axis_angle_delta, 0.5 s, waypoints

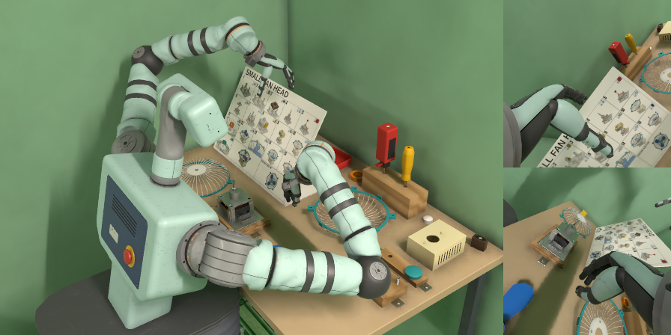R 423 -37 129, -1 1 -100, 20 98 1, 11, tips 13 29 103, 20 52 104, 5 52 104. L 554 222 313, 0 0 -100, -99 17 -1, 81, tips 13 10 103, 18 -89 104, 3 -90 105. Base. Camera -286 -1021 1006, 43 72 -54, 84 -54 -5

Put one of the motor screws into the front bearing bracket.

right position: 7.3 -17.4 -4.5; rotation: -0.54 -0.38 0.75 1.2; gripper: 1.5; thumb: 0.0 -0.4 0.1; index: 0.0 0.1 0.1; middle: 0.0 0.1 0.2
left position: 0.0 -0.1 0.0; rotation: 0.59 0.79 0.18 0.1
base: 0.0 0.0 0.0
